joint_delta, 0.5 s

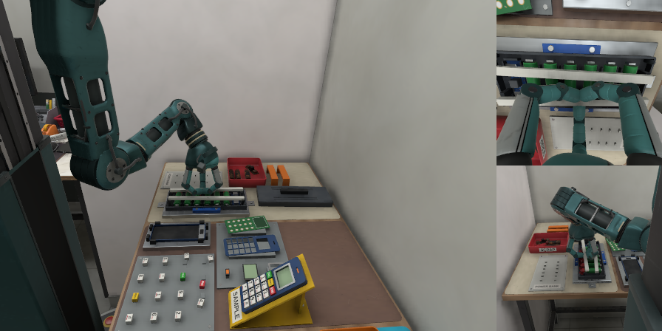R joints -55 -7 114 -46 -104 -108, 286 145 19, 0 -12 -99, -85 52 -7, 5, tips 0 -5 134, 7 4 134, -16 9 134. Torso joints 742. Base. Camera 280 -575 496, 17 87 -46, 99 -16 5

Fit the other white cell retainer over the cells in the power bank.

R492509493487474527495t500510493i489494489m518489489
